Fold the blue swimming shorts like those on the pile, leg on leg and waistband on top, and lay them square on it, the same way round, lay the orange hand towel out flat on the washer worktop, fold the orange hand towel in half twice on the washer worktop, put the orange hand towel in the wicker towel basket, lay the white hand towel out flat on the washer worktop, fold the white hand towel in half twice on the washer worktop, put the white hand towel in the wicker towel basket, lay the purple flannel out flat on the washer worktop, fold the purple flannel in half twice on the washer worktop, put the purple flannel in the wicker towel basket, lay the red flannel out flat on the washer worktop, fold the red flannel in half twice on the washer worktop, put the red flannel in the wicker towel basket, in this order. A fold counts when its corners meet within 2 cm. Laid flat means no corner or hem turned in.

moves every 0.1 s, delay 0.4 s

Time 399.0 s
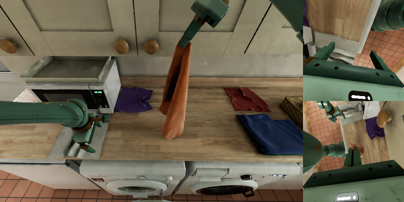C546 R520536348452588500500500600003e589523303 L434629318502599513504513401106e376543279 E500546

L518487503509490491500
L519487503509490490495
L519487503509491490500
L519487503509491490494
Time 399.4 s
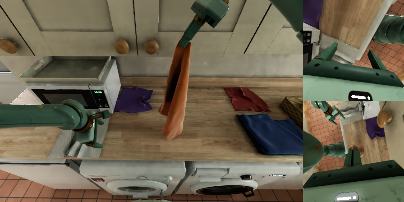C546 R520536348452588500500500600003e589523303 L442623320513595527522524405088e374543276 E500546

L520488503509490490500
L520489502509490491494
L521489502509490491500
L521488502509490490497
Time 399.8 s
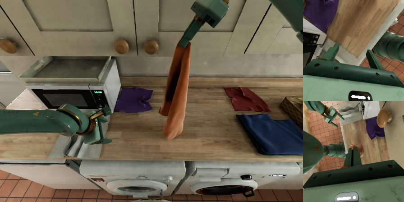C546 R520536348452588500500500600003e589523303 L450618321521588542539532414077e374546275 E500546

L521488501508491488500
L522489500507493487500e507512505
L523489500507494487500
L524489500507494487496
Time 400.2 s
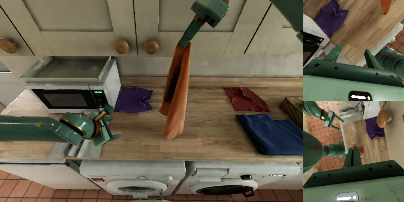C546 R520536348452588500500500600003e589523303 L459613323525578557556536425068e376552277 E500546

L524489500506494486500
L524490499506494486500
L525490499507494486500
L526490499507494486496
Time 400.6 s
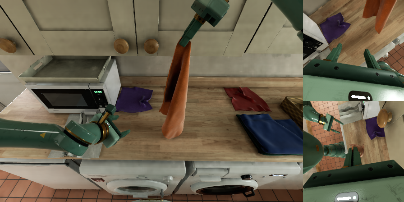C546 R520535348452588500500500600003e589522303 L469608323532567567570531436064e380557279 E500546

L526490498506493487500e521525504
L526490498506493487500e523526503
L527491498507494486500e525527501
L526491497507494486497e526527499
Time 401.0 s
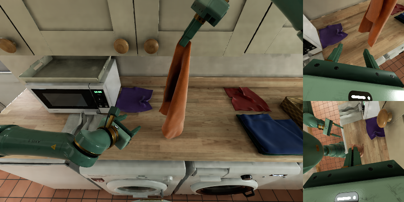C546 R520535348452588500500500600003e589522303 L479603323538552576581521445060e386568281 E500546

L523491497506494488500e525524498
L520493497505495490500e522520498
L516495498504497492500
L511497498503498495500
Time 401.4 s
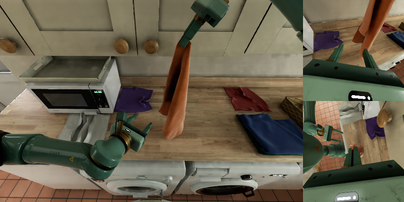C546 R520536348452588500500500600003e589523303 L491600323539537584589509455057e397579282 E500546

L505498499502499497500
hold
L500500499500500500500
hold
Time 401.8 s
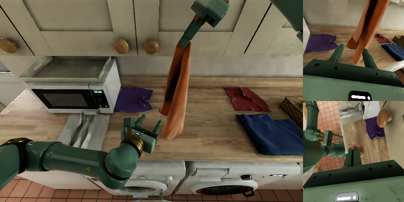C546 R520536348452588500500500600003e589523303 L498598322538528588592501460057e405586281 E500546

hold
hold
hold
hold
hold
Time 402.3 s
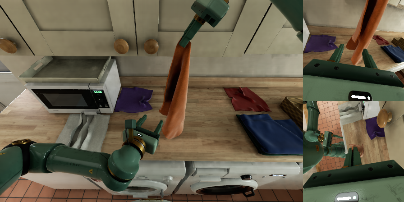C546 R520536348452588500500500600003e589523303 L498598322538527589592500461057e406587281 E500546

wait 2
L503499504500500500494
L506499510500500500486
L509499515
L510499517500500500495
L510499518
L510500518e508492512
L510501518
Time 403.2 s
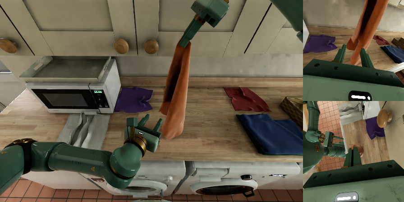C546 R520536348452588500500500600003e589523303 L500597325538527589592500461043e408586283 E500546

L509503518
L508504516
L506503513500500500497
L504503510500500500497
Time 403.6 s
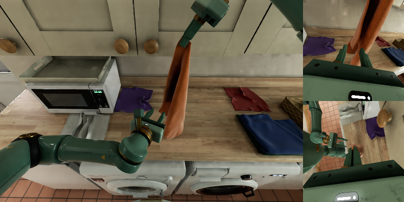C546 R520535348452588500500500600003e589523303 L504598333538526589592500461038e412583287 E500546

L503502507
L502501503
hold
hold
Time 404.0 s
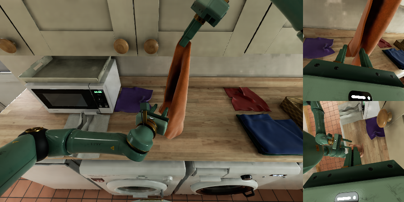C546 R520535348452588500500500600003e589523303 L507599340538526589592500461035e414582289 E500546

hold
hold
hold
hold
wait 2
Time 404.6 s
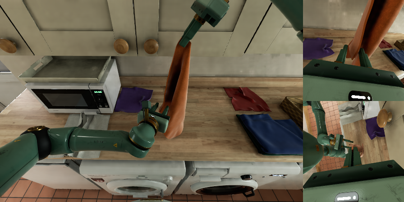C546 R520535348452588500500500600003e589523303 L508600341538527589592500461035e415582289 E500546

hold
hold
L499501500500500500481
L498503500500500500465
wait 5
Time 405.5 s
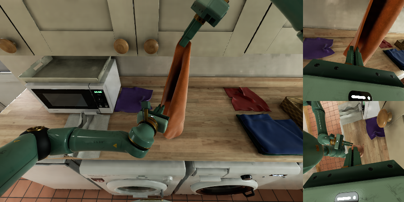C546 R520535348452588500500500600003e589523303 L507601342538527589592500461003e415582289 E500546

hold
hold
hold
R502499499 L492496500499501504500e493491504
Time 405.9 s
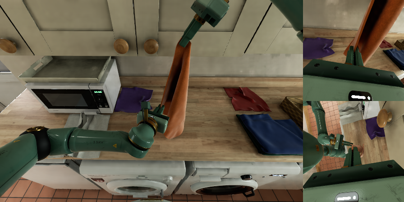C546 R520535348452588500500500600003e589523303 L507601341538527589592500461003e415582289 E500546

R504500499 L484492500498502508500e486484506
R506500499500500501500 L477488500498502512500e481480506
R508501499 L472485500498502515500e480477506
R509502499500499501500 L471484501497502517500e480475506
R509503499500499501500 L473484501497502517500e482474506
R509503499 L475484502497502517500e485474505
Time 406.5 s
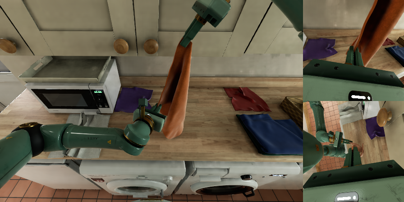C546 R521536348451587500500500600003e590523302 L501598341537532587591509459003e409577291 E500546

R508504498500500501500 L476483502497502517500e488474505
R508505498 L478483502497502517500e492473506
R508505498500500501500 L480483501497501517500
R508505498 L483482501497501516500
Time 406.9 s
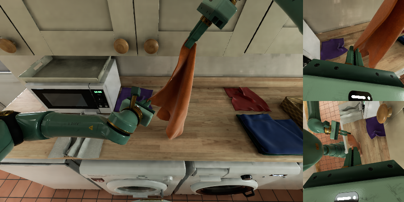C546 R525537348450587500499500600003e593525301 L490591342530544584585528455003e401566293 E500546

R508506497500499501500 L486482502497502516500
R508505497501499502500 L489482502496504516500
R509506497501500502500 L491481502496506515500
R510508497502501501500 L493481503495508514500
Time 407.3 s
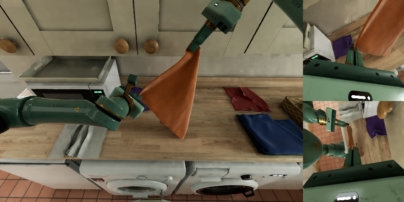C546 R528539348449586500499500600003e596527299 L481584342520554581575545451003e398555295 E500546

R510509497503501501500 L494481503495508513500
R510510496503500502500 L495481504495509513500
R510511496502500502500 L495480504494509513500
R510513496502501502500 L495480505494508513500
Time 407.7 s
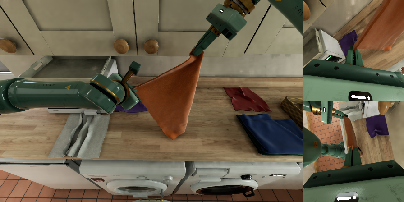C546 R532543347447584501500498600003e601531297 L477576343515563576558557442003e397545297 E500546

R509515496503501501500 L496480505495508513500
R509515496503500501500 L497479505495509514500
R508515497502500501500 L497479505495509514500
R507517497502501501500 L497480505495508513500
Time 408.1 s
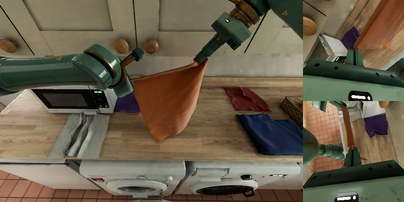C546 R536548345444583505501495600003e606536293 L475568345511572569539560431003e398535298 E500546

R506517497503501502500 L498480504495508513500
R505518498503501501500 L498479504495508512500
R502519498503501501500 L499479503496506510500
R498520498504501501500 L500480503498503506500
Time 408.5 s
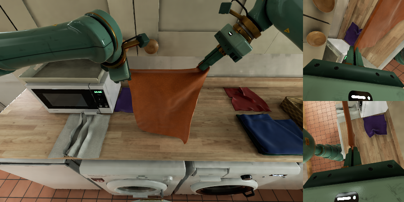C546 R539555344442581508501491600003e611542289 L474559348505579562517560422003e401526299 E500546

R495522498504502501500 L503479503500501503500
R490524498504502502500 L506479503
R486526498504502502500 L509479501
R482527497504502501500 L512478500
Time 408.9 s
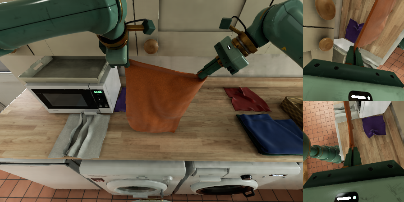C546 R539563343439578513503486599003e614549285 L474551349500583556502556417003e406518300 E500546

R478529496505501501500 L514479500
R473531496505501502500 L516479499
R471531496504502502500 L518479498
R473529497504502502500 L517481498
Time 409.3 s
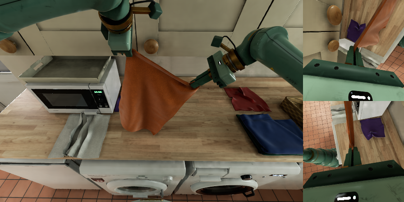C546 R534572343437575518506481598003e614554283 L478543350500583556501556417003e409514300 E500546

R477526497503501501500 L515483498
R482522497502501500500 L511486499
R487518498501501499500 L507488499
R494513498 L503490500
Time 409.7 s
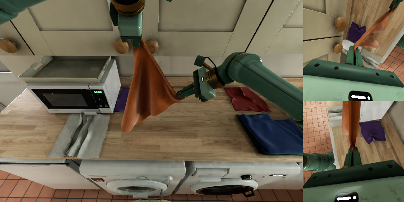C546 R521585341434571525509474596003e609566283 L486535349499583556500556417003e419506300 E500546

R499510498
hold
hold
hold
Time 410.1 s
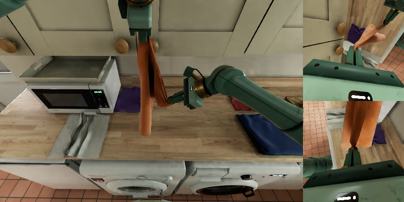C546 R515590341432568527510472595003e607570283 L490532349499583555500555417003e422504300 E500546

hold
hold
hold
hold
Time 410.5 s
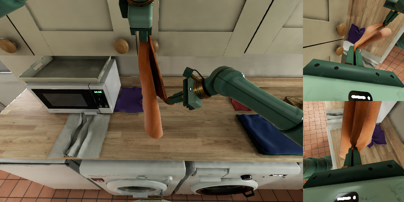C546 R515590341432568528510471595003e607570282 L490532349499583555500555417003e423504300 E500546

hold
hold
hold
hold
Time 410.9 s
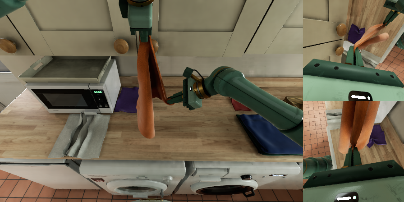C546 R515590341432568528510471595003e607570282 L490532349499583555500555417003e423504300 E500546

hold
hold
hold
hold
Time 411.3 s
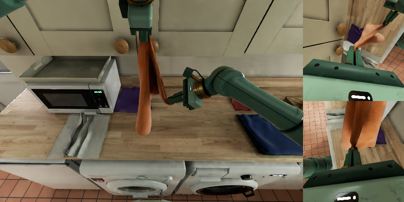C546 R515590341432568528510471595003e607570282 L490532349499583555500555417003e423504300 E500546

hold
hold
hold
hold
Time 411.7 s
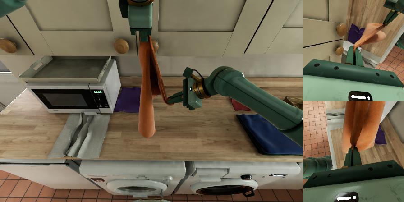C546 R515590341432568528510471595003e607570282 L490532349499583555500555417003e423504300 E500546

hold
hold
hold
hold
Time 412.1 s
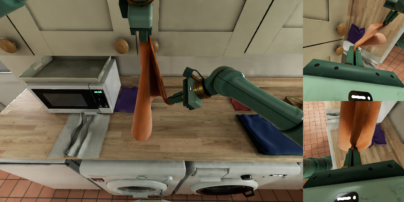C546 R515590341432568528510471595003e607570282 L490532349499583555500555417003e423504300 E500546

hold
hold
hold
hold
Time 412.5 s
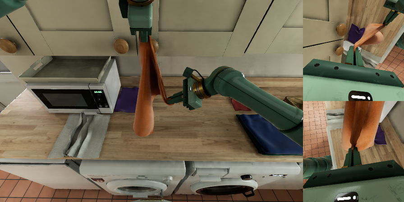C546 R515590341432568528510471595003e607570282 L490532349499583555500555417003e423504300 E500546

hold
hold
hold
hold
